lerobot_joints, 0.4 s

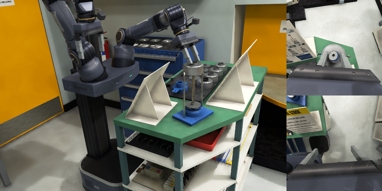R joints 11 -3 -5 90 -20 87 -16, 344 -403 1217, 0 0 -100, 0 -100 0, 110. L joints -16 73 62 42 -87 77 -146, 670 -120 1131, 47 -15 -87, -29 -96 0, 40. Torso joints 588. Base. Camera 1067 -1106 1453, -52 75 -42, 84 54 -7
{"right_j1.pos": 11.3, "right_j2.pos": -3.2, "right_j3.pos": -4.9, "right_j4.pos": 90.4, "right_j5.pos": -19.5, "right_j6.pos": 87.1, "right_j7.pos": -16.2, "right_grip.pos": 100, "left_j1.pos": -15.7, "left_j2.pos": 72.6, "left_j3.pos": 62.3, "left_j4.pos": 41.8, "left_j5.pos": -86.8, "left_j6.pos": 76.5, "left_j7.pos": -145.5, "left_grip.pos": 37, "t1.pos": 587.6, "forward.pos": 0.0, "left.pos": 0.0, "turn_left.pos": 0.0}

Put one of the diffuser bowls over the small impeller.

{"right_j1.pos": 11.3, "right_j2.pos": -3.2, "right_j3.pos": -4.9, "right_j4.pos": 90.4, "right_j5.pos": -19.5, "right_j6.pos": 87.1, "right_j7.pos": -16.2, "right_grip.pos": 100, "left_j1.pos": -10.3, "left_j2.pos": 78.2, "left_j3.pos": 59.7, "left_j4.pos": 50.2, "left_j5.pos": -91.6, "left_j6.pos": 68.3, "left_j7.pos": -138.8, "left_grip.pos": 1, "t1.pos": 587.5, "forward.pos": 0.0, "left.pos": -0.1, "turn_left.pos": 0.0}
